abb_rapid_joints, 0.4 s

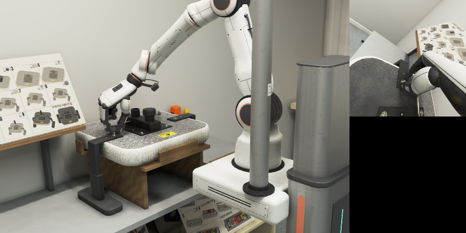R joints -10 11 116 44 42 -119, 587 205 281, 21 -2 -98, 30 95 4, 1, tips 22 51 177, 23 83 179, 9 63 94, -14 59 84, -31 58 76. Torso joints 542. Base. Camera -692 1026 748, 72 -64 -27, -67 -74 -3
MoveAbsJ [-9.6,11.1,115.9,44.3,42.5,-118.8], vmax, fine, tool0;
g_MoveTo 0.7;
Set_thumb [21.8,50.7,177.3];
Set_index [22.8,82.5,178.7];
Set_middle [9.1,63.0,94.4];
Set_ring [-14.5,59.1,84.1];
Set_little [-30.6,57.7,76.0];
Set_torso [541.7];
Set_base [0.0,0.0,0.0];

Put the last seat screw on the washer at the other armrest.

g_MoveTo 5.7;
Set_thumb [21.7,46.6,176.3];
Set_index [21.7,86.5,178.7];
Set_middle [9.1,61.0,101.1];
Set_ring [-14.4,60.0,89.7];
Set_little [-29.6,54.7,80.0];
Set_base [0.1,-0.1,0.0];
